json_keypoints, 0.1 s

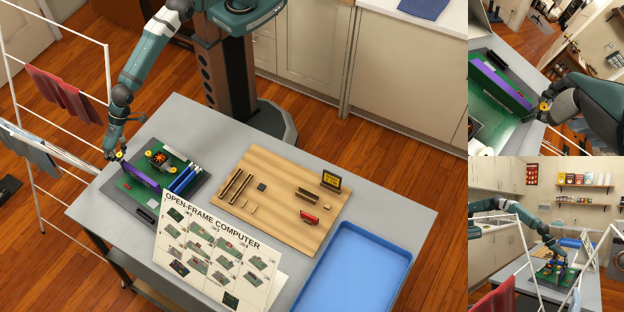R 219 -756 136, 0 1 -100, 19 -98 -1, 17, tips 15 29 124, 24 60 126, 6 63 125. Base. Camera 1332 -1025 1547, -47 32 -82, 67 74 -9
{"arm": {"points": [219.8, -756.1, 255.9, 215.7, -737.2, 136.0, 222.9, -773.8, 135.8], "thumb": [15.2, 29.5, 124.1], "index": [23.6, 60.4, 125.5], "middle": [6.3, 63.2, 125.3]}, "base": [0.0, 0.0, 0.000]}

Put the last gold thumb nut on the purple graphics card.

{"arm": {"points": [206.0, -759.0, 255.7, 203.6, -747.4, 135.8, 207.6, -769.2, 135.6], "thumb": [15.9, 40.1, 121.3], "index": [22.8, 55.0, 123.7], "middle": [6.1, 57.8, 123.3]}}
